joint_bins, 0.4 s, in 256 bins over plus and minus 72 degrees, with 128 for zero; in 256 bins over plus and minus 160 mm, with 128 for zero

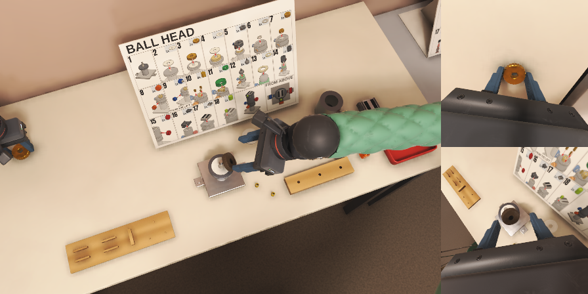R joints 91 51 -79 136 82 -60 25, 586 -31 131, 29 58 -76, 89 -45 0, 63. L joints 101 66 -103 95 94 -87 33, 788 520 16, 0 0 -100, -8 100 0, 45. Torso joints 465. Camera 295 99 950, 36 -10 -93, -26 -97 0

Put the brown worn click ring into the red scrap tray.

115 135 131 124 151 152 78 147 128 128 128 128 128 129 128 91 130
